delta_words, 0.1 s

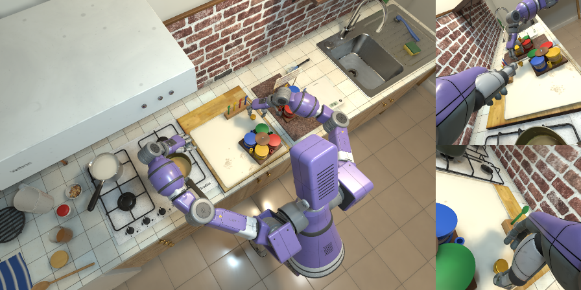R 221 1287 741, 0 100 -1, -97 0 24, 53, tips 15 11 125, 24 80 126, 6 78 125, -10 40 66. L -158 1112 446, 8 100 5, -64 9 -77, 0, tips 65 -95 80, 23 -80 105, 5 -84 111, -13 -79 106. Base. Camera 1411, 1 92 40, 100 -1 0

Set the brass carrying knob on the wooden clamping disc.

R left 4 down 30 away 28 ccw 1 close 4t500503500i500497500m500499500r500501500 L right 0 tipaway 0t500500500i500499500m500499500r500500500
